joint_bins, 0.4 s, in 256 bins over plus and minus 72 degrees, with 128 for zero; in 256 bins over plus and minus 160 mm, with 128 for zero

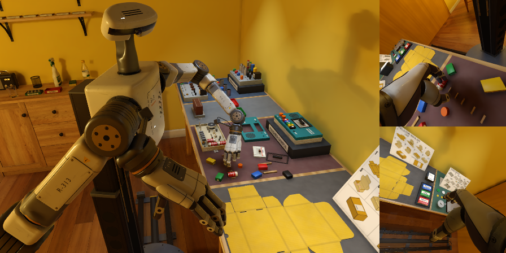R joints -50 71 95 119 93 -98 10, 326 -502 491, 0 0 -100, 100 0 0, 96, tips 15 -12 123, 21 106 124, 4 106 125, -13 107 122, -28 104 102. L joints 60 66 -99 98 -64 47 90, 386 275 61, -1 0 -100, 18 98 0, 34, tips 15 -22 125, 24 -71 125, 6 -71 125, -10 -40 66, -21 -39 59. Torso joints 820. Base. Camera 408 -871 891, -16 86 -48, 99 16 -5

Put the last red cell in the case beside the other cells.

128 128 128 128 128 128 128 255 128 128 128 128 128 128 128 128 128 128 128 128 128 128 128 134 126 114 138 105 94 184 91 128 128 128 128 128 128 128 128 128 128 128 128 128 128 128 128 128 128 128
